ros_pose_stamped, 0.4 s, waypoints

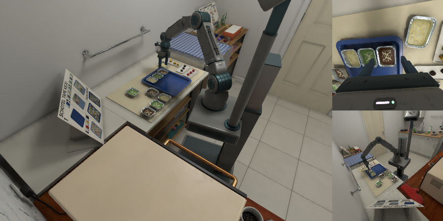R 539 -297 89, 3 12 -99, -24 -96 -13, 76. Base. Camera 26 967 872, 25 -68 -69, -93 -38 3
pose: {position: {x: 0.5386, y: -0.2965, z: 0.0892}, orientation: {x: -0.991, y: 0.120, z: -0.007, w: 0.063}}
gripper: {position: 0.0758}
base: {forward: 0.0000, left: 0.0000, turn_left: 0.000}

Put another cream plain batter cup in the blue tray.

pose: {position: {x: 0.5777, y: -0.3982, z: 0.0947}, orientation: {x: -0.979, y: 0.203, z: 0.003, w: 0.000}}
base: {forward: -0.0001, left: 0.0000, turn_left: 0.000}
